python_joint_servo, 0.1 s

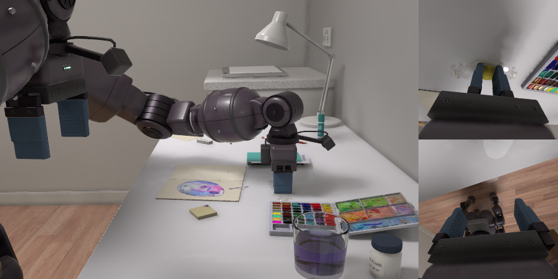R joints 101 70 -32 136 -85 113 -93, 586 -174 879, 0 0 -100, 0 -100 0, 94. L joints 92 43 -24 70 47 -101 30, 877 236 664, 1 0 -100, 5 -100 0, 21. Torso joints 18. Camera 863 -645 1005, -16 95 -26, 99 16 -3
right.servo_j([1.756, 1.217, -0.559, 2.381, -1.485, 1.965, -1.620])
right.gripper.move(0.094)
left.servo_j([1.613, 0.757, -0.422, 1.225, 0.826, -1.755, 0.521])
left.gripper.move(0.021)
torso.move(0.018)

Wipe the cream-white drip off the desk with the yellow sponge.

right.servo_j([1.756, 1.216, -0.560, 2.380, -1.485, 1.965, -1.620])
left.servo_j([1.594, 0.787, -0.405, 1.233, 0.837, -1.752, 0.497])
